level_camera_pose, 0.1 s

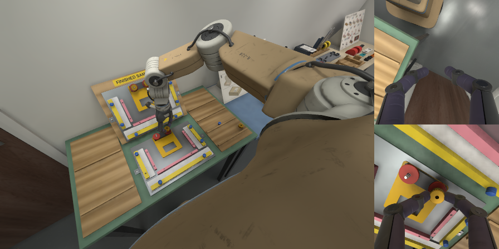R -98 570 421, 0 100 0, 46 0 89, 19, tips 0 -17 145, 0 18 145. L -408 483 -74, 0 100 0, -43 0 -90, 26, tips 0 21 146, 0 -21 147. Base. Head -43 52. Camera 633, 0 79 61, 100 0 0
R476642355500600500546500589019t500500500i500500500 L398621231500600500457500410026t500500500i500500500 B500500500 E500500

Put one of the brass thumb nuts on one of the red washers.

R475644355500600500546500589004t500515494i500478491 E501500
